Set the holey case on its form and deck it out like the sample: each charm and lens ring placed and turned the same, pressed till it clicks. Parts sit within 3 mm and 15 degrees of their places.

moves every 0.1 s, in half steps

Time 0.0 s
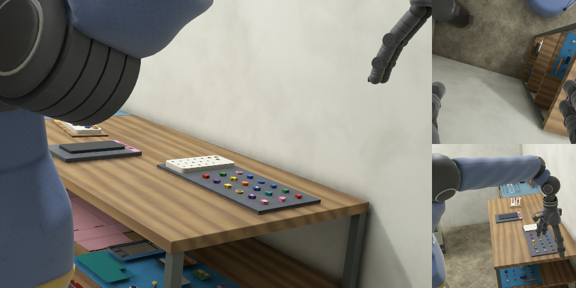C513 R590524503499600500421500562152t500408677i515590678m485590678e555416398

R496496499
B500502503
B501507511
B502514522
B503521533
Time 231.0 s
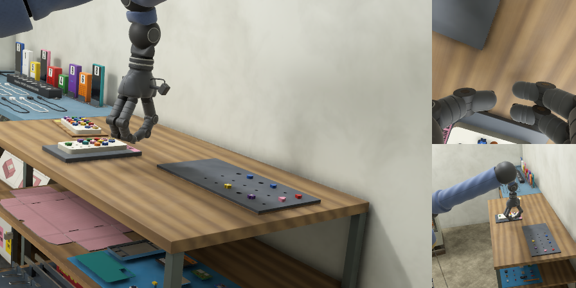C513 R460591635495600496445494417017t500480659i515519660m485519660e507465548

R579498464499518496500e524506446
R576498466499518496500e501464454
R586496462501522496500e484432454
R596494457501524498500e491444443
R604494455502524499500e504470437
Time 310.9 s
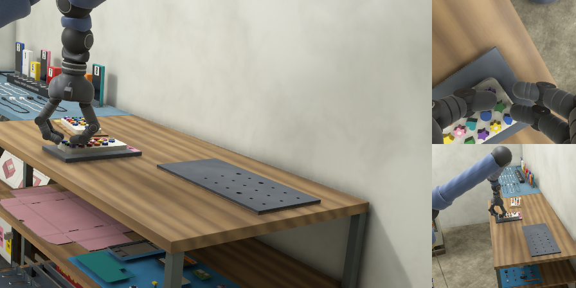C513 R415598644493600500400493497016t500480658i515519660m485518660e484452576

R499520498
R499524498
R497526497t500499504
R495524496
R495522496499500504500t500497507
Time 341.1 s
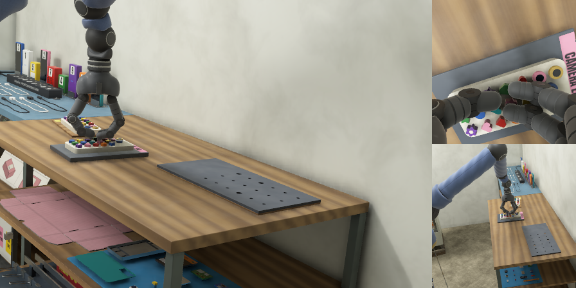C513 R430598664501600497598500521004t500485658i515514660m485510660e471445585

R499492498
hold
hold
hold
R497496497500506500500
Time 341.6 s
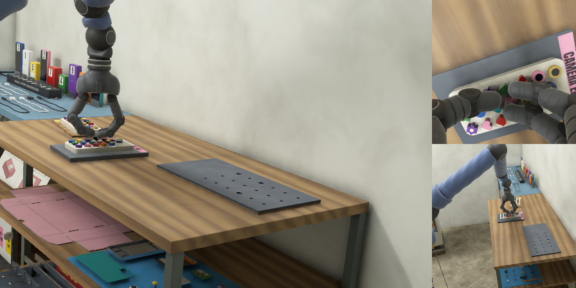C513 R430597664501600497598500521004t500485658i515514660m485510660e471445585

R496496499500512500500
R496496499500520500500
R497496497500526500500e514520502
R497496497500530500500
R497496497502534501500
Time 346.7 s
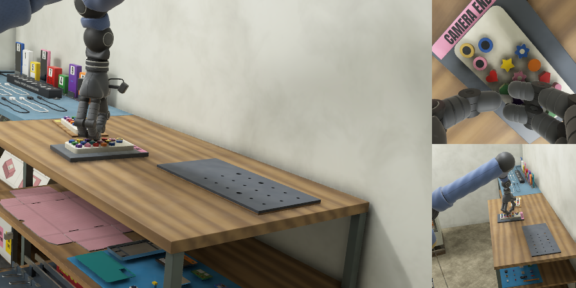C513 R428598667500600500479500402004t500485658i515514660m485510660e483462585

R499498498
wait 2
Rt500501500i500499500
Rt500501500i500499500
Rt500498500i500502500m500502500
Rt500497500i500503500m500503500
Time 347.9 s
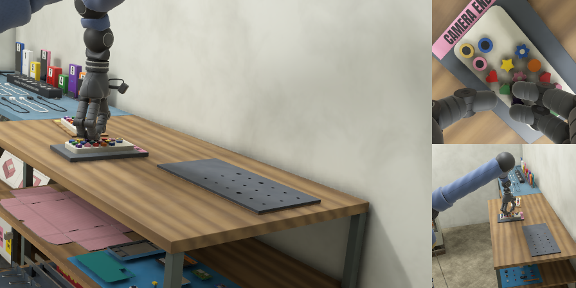C513 R428598667500600500479500402015t500481659i515519660m485518660e483462585

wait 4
R499494498
R499492498
R499490498i500499500
R499490498
R499490498
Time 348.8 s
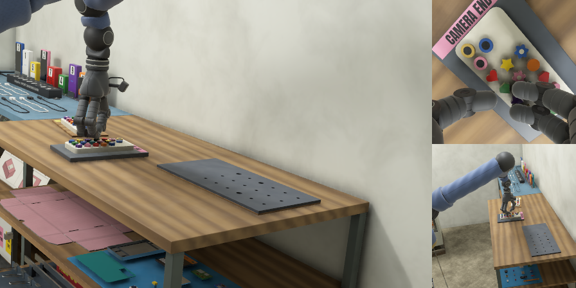C513 R428597667500600500479500402015t500480659i515518660m485518660e483462584

hold
hold
hold
R498494491498500501500
R500492485496500501500
R500492477493500502500
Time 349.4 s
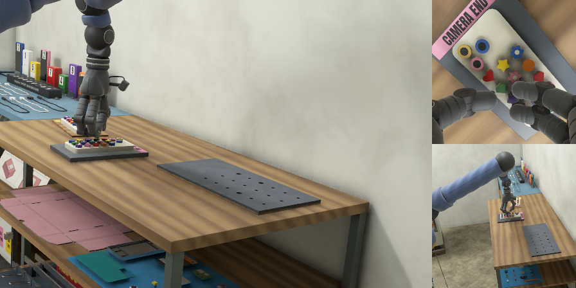C513 R429596665499600498479498402015t500480659i515518660m485518660e483461584

R501494475491500502500
R502498480491500502500
R500500485
R500502492
R499502496498500499500
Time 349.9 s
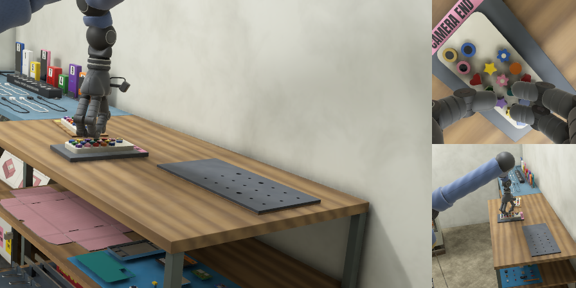C513 R429597661498600493479493403015t500480659i515518660m485518660e484461583

R499504498
R497504497
R499506498
R499510498
R499514498
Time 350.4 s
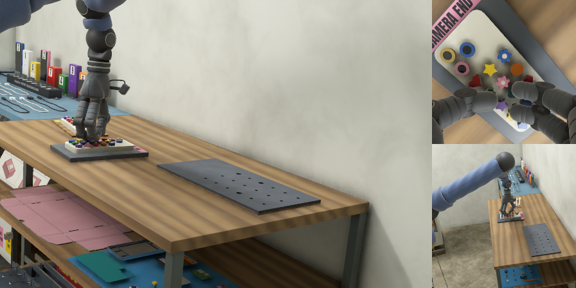C513 R429598661498600493479493403014t500481657i515518660m485518660e483462584

R499518496
R499520496t500498503
R500524494
Rt500497505i500500501
Rm500501501
Rt500496506
Ri500500502
Rt500495507
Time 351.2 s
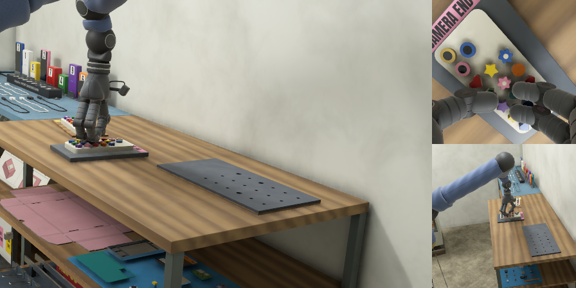C513 R429599662498600494478494403014t500482656i515519659m485518659e483462585

R500516494t500495508
R500510494t500494508
R500494494498500499500t500494508i500500502
R500476492500500500500t500493508e509500492
R500458494504500499500t500493506e516494480
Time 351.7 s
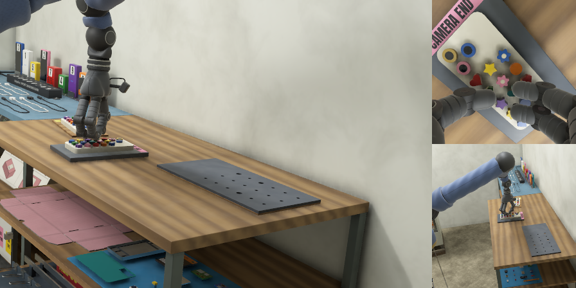C513 R429597661498600494478494403018t500478662i515519661m485519660e484462583

R497444495509500498500t500498500i500499499e516488473
R497444495509500496500t500503496
R497456495507500498500t500504495
R499476498t500503496
R499492498
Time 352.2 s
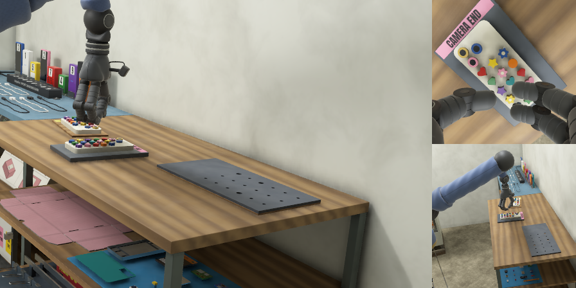C513 R429586661500600500478500402017t500479659i515518660m485519660e487458577

hold
hold
R499488498t500496500i500505500m500504500
R497480495t500487501i500513500m500512500
R494466492t500482505i500521508m500520508
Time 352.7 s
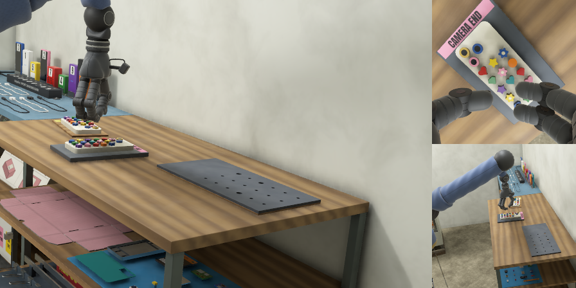C513 R429585661500600500478500402025t500475659i515523660m485523660e487457576

R489454487t500481513i500524517m500524517
R480442476t500475516i500521514m500522514
R473436463t500475511i500522508m500522508
R470440458t500474505i500527503m500527503e509486477
R468452458500500500500t500472501i500530501m500530501
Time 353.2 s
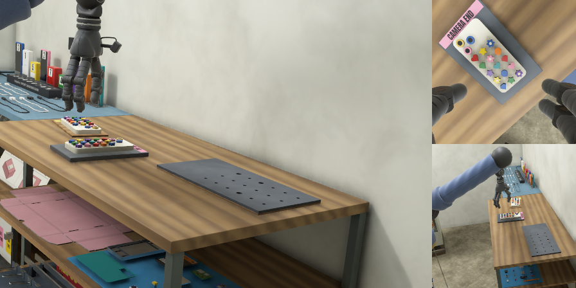C513 R424571654500600501478501402100t500438677i515560678m485560678e488452570

R475468464t500472500i500530500m500530500
R479478473t500482501
R488488484
Rt500496499
Rt500497499
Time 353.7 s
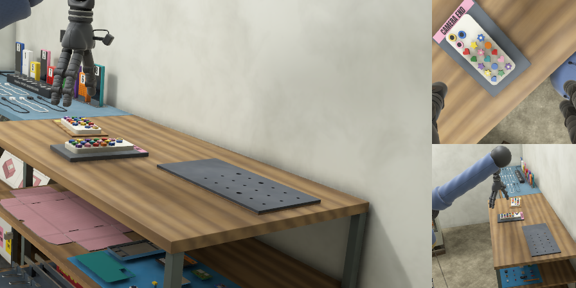C513 R420566649500600501478501402152t500410678i515591678m485591678e488450568

hold
R499496498
hold
hold
hold
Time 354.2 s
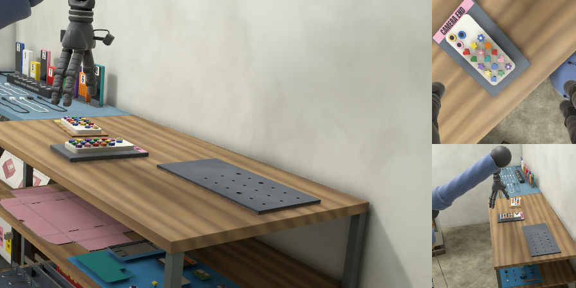C513 R420566649500600500478500402152t500408677i515591678m485591678e488450568

hold
hold
hold
hold
hold
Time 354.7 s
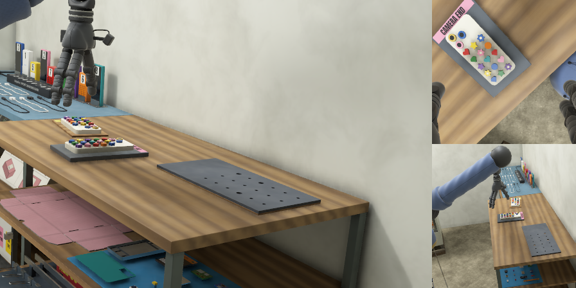C513 R420566649500600500478500402152t500408677i515591678m485591678e488450568

done
